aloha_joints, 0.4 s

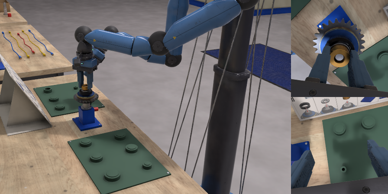R joints 32 -6 122 19 -80 154, 481 -382 181, 65 -3 -76, -5 -100 -1, 94. L joints -41 49 49 0 -98 -99, 543 -193 183, 0 0 -100, 64 -77 0, 33. Torso joints 801. Base. Camera 1062 1208 782, -46 -79 -40, -87 49 3
[-0.723, 0.854, 0.855, -0.002, -1.709, -1.730, 0.35, 0.558, -0.102, 2.127, 0.329, -1.396, 2.689, 1.00, 0.801, 0.000, 0.000, 0.000]

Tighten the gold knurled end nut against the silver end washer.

[-0.723, 0.855, 0.852, -0.001, -1.706, -2.614, 0.47, 0.557, -0.101, 2.127, 0.329, -1.396, 2.689, 1.00, 0.801, 0.000, 0.000, 0.000]
